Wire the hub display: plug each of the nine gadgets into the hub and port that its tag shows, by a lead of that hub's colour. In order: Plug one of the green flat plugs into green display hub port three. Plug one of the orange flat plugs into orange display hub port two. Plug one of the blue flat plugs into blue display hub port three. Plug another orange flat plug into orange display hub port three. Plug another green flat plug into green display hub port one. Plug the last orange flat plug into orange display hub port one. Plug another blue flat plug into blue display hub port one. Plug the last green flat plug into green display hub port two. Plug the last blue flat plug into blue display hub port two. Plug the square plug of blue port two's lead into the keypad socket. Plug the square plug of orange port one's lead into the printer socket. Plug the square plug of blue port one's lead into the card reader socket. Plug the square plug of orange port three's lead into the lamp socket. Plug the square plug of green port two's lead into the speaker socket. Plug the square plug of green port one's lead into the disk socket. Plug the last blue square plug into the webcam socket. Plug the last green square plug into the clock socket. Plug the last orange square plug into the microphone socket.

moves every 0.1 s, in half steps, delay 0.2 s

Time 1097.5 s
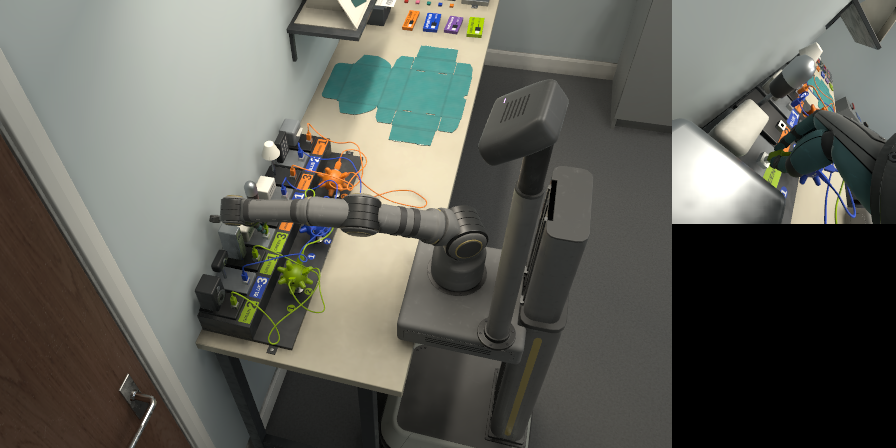C550 R425839535505600499536499593001t510530604i515548605m506538552e491781492

R498510501500500500500
R501510502500494500500
R501510502500496500500
R500512503
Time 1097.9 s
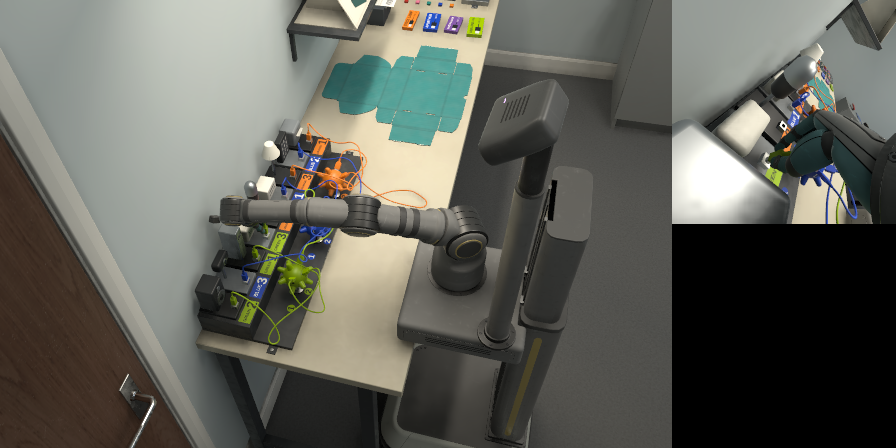C550 R425839535505600499536499593001t510530604i514548605m506538552e491781492

R498512501500502500500
hold
hold
hold
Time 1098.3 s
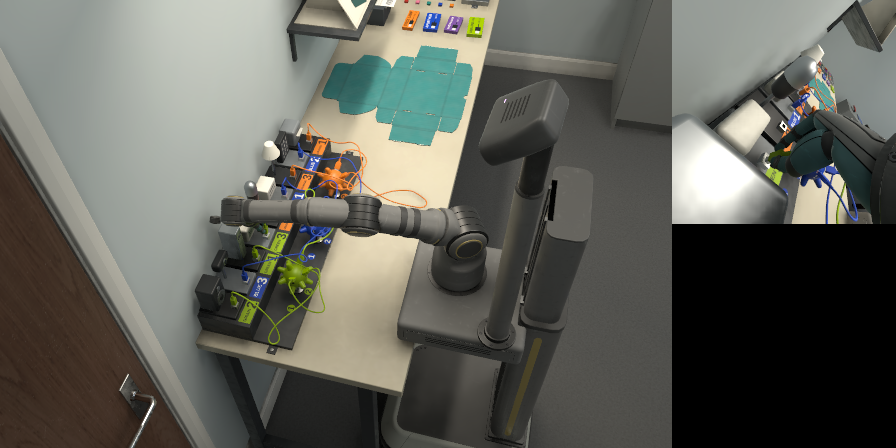C550 R425840535505600499535499594001t510530604i514548605m506538552e491781492

R500510503500506503500
R498510501501510504500
R498510501503514508500t505519493i503481492
R500510500503514508500
R499510498504514509500
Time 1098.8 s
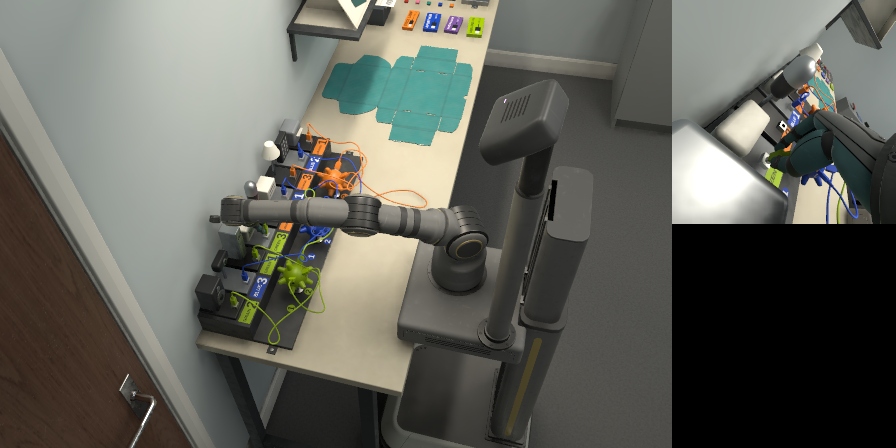C550 R425840535504600499537499593001t510530604i514548605m506538552e491781492

R499510498503514508500t505519493i504482492
R498512501503514508500
hold
R500512503501502504500
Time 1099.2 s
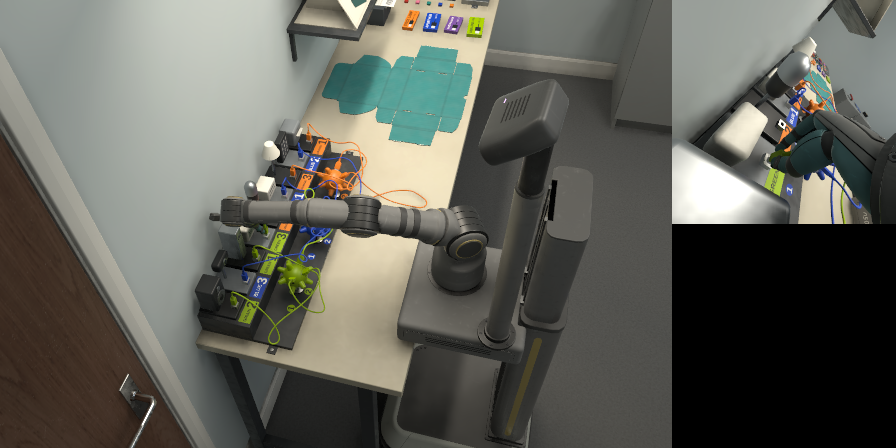C550 R425840535500600501544499590001t509530604i513548605m506538552e491781491

R502514503501496502500
R504512502500498500500
R503512500500504500500
R500514500500504500500
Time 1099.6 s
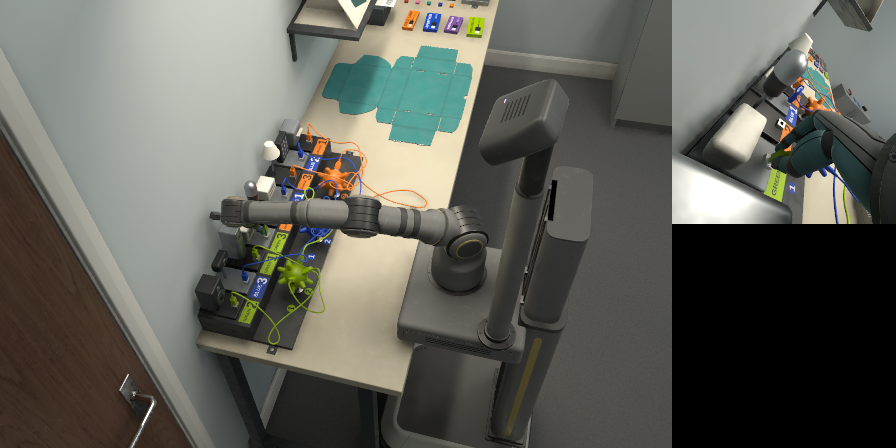C550 R425840535497600502547499588001t509530604i513548605m506538552e491781491

R497514502500500500500
hold
hold
hold
